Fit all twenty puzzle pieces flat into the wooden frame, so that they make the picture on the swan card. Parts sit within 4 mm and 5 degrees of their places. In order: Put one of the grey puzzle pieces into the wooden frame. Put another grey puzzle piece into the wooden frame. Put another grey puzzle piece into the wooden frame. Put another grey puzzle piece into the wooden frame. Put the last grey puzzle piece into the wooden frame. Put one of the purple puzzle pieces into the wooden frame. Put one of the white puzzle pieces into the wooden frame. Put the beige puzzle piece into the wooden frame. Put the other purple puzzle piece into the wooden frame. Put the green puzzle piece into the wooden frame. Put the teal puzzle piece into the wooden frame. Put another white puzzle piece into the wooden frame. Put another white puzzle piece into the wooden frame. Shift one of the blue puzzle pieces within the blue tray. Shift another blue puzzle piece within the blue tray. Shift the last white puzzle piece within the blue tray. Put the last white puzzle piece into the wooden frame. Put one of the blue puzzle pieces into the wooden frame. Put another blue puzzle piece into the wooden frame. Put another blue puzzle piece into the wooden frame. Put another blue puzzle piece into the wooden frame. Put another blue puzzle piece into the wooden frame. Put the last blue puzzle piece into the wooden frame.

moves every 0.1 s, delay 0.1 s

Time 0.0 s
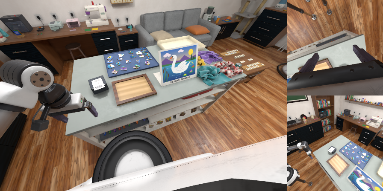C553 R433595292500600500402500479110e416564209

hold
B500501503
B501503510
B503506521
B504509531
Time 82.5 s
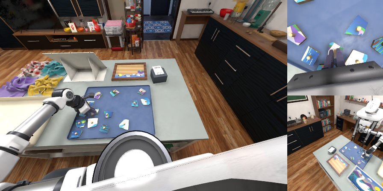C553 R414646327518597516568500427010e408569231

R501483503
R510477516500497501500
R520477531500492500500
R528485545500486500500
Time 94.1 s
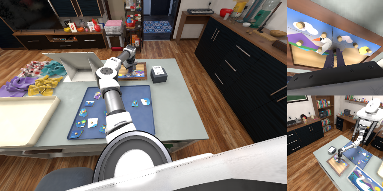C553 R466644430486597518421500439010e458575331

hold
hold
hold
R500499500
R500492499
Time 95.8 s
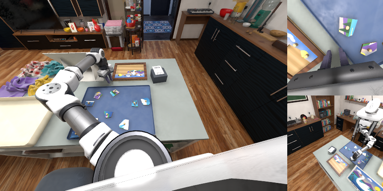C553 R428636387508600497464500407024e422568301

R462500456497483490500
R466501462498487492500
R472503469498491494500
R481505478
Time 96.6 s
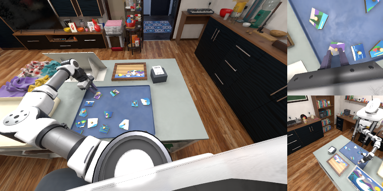C553 R409638364524597497489500401024e410572277

hold
R500506499
R500511498
R500515498
R500516499
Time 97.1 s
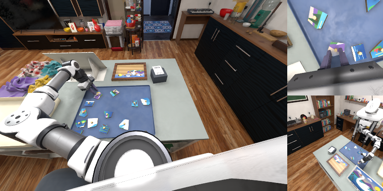C553 R409641363524597497488500401024e410573277

R500514500
R500509501500500500476
R500504500
hold
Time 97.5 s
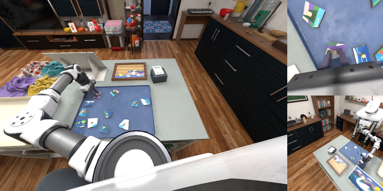C553 R409647363524597497488500401024e410576278

hold
R500500500
hold
R500499500
R500491500
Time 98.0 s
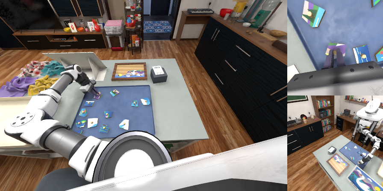C553 R409647363524597497488499401010e410576278

R502483503500499500500
R509478514500493500500
R518477526500485500500
R523484534500475500500
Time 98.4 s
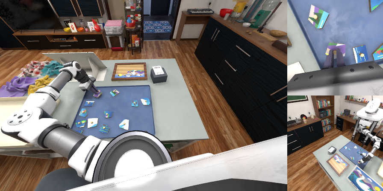C553 R410641366524597498493500400010e411573279

R524493537501467500500
R525498538501463500500
R525500537500462500500
R525500537500462500500
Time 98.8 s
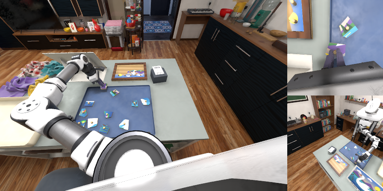C553 R422636383522597510544499410010e415570289

R524500537501463500500
R524500537501463500500
R524500537500462500500
R525500537500462500500
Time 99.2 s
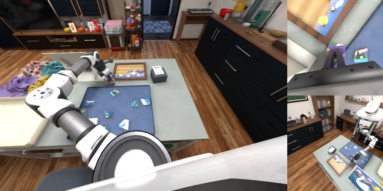C553 R431636398514597519581500442010e420568297

R525500537500463501500
R525500537500463501500
R525501537501464500500
R524504536501470500500
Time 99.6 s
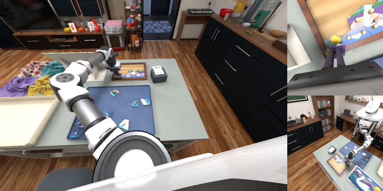C553 R443636416500597523600500502010e436565316

R521507533500479501500
R515511522500489501500
R508512511
R501509503
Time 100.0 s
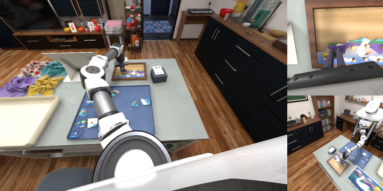C553 R451640428493597523596500528010e449569326

hold
R500500500
hold
hold
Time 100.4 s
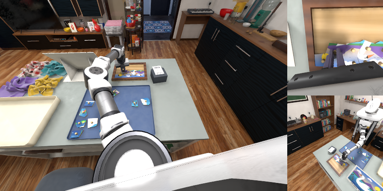C553 R451641429493597523596500528010e449570326

hold
R500501500
R499502500
R499503500
R499504500
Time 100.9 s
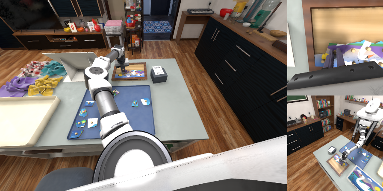C553 R451642429493597523596500528010e449570326

R500504500
R500503500
R501503499
R501504498
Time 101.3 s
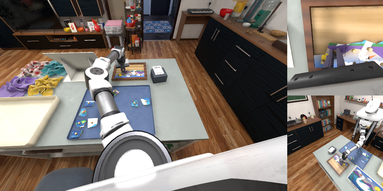C553 R451643429493597523596500528010e449571327

R501504497
R501503498
R500502500
hold
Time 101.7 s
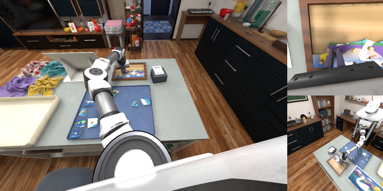C553 R451645428493597523596500527010e449571326

hold
R500501500500499500514
R500501500500499500509
hold
hold
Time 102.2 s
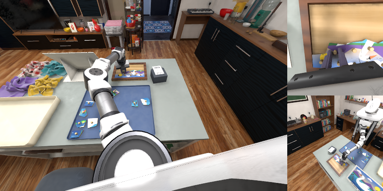C553 R451645428493597523596500528024e449571326

R500495500
R499488499
R497483490498502499500
R494481475495504499500
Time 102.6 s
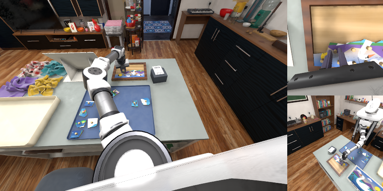C553 R451641426494597522596500527019e447569325

R491484461490506498500
R489491450484510497505
R488497444479514496504
R488500442477515497500
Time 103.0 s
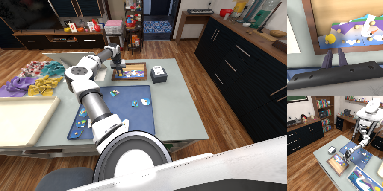C553 R446636406499600502599500513024e437563317

R488500443477514498500
R488500444477514500500
R489501448481512500500
R491502455486509500500
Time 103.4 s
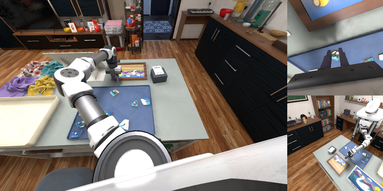C553 R442636385498597474600500495023e433562313

R492503466491505501505
R495505477
R497505487
R499502495
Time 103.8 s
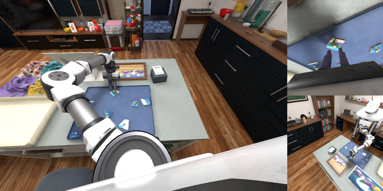C553 R439638371496593464599500488023e428560307

R500500499500500500505
R501500500500500500497
hold
hold
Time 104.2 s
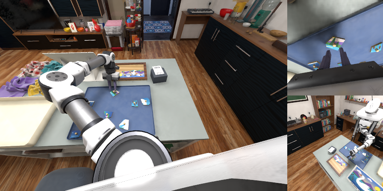C553 R439638371496593464599500488028e427560306

hold
hold
hold
R499506500
R499511500
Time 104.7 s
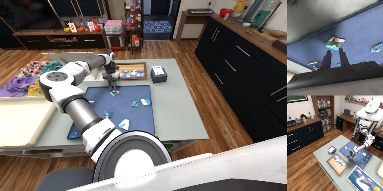C553 R439639371496593464599500488025e427561306

R499515500
R500515500
R500513500
R500509500500500500475
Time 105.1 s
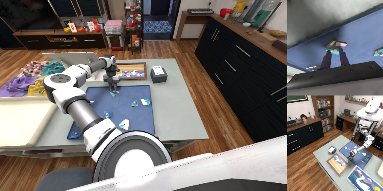C553 R439645371496593464599500488025e427564307

hold
R500501500
hold
hold
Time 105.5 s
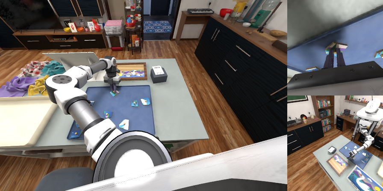C553 R439646371496593464599500488010e427565307

hold
R500499500
R500491501
R500483503500501500500
R500479515500509500500
R500480527500518500500
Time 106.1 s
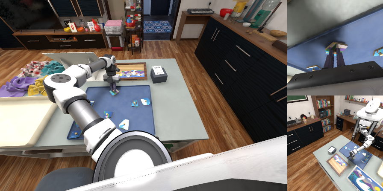C553 R439641372495593464599500486010e429562309

R500486532500527500500
R500493530500534500500
R500498529500537500500
R500500528500537500500
